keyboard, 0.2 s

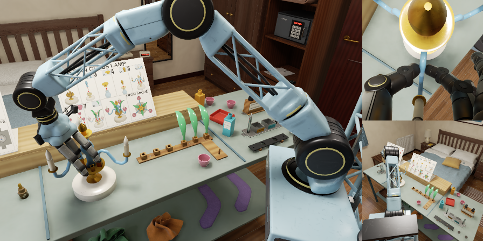R -376 588 698, 8 97 21, 87 4 -49, 5, tips 0 -16 175, 30 95 176, 0 13 177, -30 94 176. Base. Camera 1651, 1 54 84, 100 -1 0

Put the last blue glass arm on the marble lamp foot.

> f5 x5
